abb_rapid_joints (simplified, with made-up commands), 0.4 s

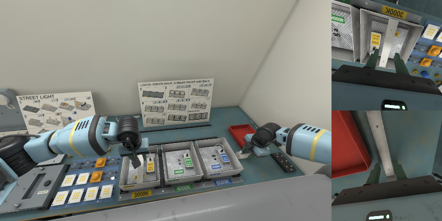R joints 56 78 -77 95 78 -61 111, 349 -513 26, 0 1 -100, -100 4 0, 37. L joints 81 28 -87 114 -108 90 -96, 358 79 135, -1 -1 -100, 1 100 -1, 42. Torso joints 506. Base. Head -8 42. Camera 111 -12 638, 74 -10 -67, -14 -99 0
T_ROB_R: MoveAbsJ [56.4,78.5,-76.7,95.3,78.2,-61.1,111.0], v10, fine, tool0;
T_ROB_R: g_MoveTo 37.5;
T_ROB_L: MoveAbsJ [81.0,28.5,-87.4,114.0,-107.8,90.3,-95.8], v10, fine, tool0;
T_ROB_L: g_MoveTo 42.4;
Set_torso [506.3];
Set_base [0.0,0.0,0.0];
Set_head [-8.0,41.9];

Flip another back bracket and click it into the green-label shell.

T_ROB_R: MoveAbsJ [55.0,77.1,-77.1,93.6,77.5,-59.3,111.0], v40, fine, tool0;
T_ROB_L: MoveAbsJ [81.0,28.5,-87.4,113.9,-107.8,90.3,-95.8], v10, fine, tool0;
Set_base [0.0,0.1,0.0];
Set_head [-8.1,41.8];
